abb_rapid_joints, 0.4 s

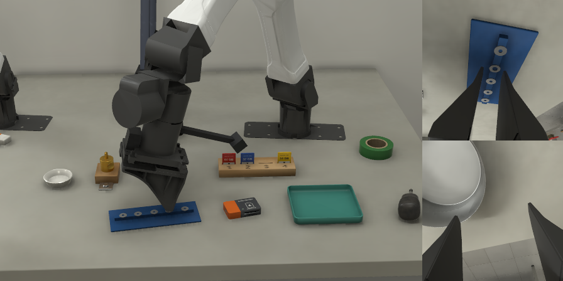R joints 1 27 73 82 91 0, 399 -295 117, -3 -1 -100, -2 100 -1, 75. L joints 33 21 101 45 80 -41, 374 93 27, 9 -27 -96, 97 26 2, 21. Camera 1322 244 639, -88 -8 -47, -8 100 -1
T_ROB_R: MoveAbsJ [1.2,26.7,72.7,82.2,90.7,0.1], vmax, fine, tool0;
T_ROB_R: g_MoveTo 75.0;
T_ROB_L: MoveAbsJ [33.1,20.7,101.0,45.4,79.7,-41.0], vmax, fine, tool0;
T_ROB_L: g_MoveTo 21.0;

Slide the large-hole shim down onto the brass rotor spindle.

T_ROB_L: MoveAbsJ [33.1,21.7,101.1,45.0,79.7,-42.8], vmax, fine, tool0;
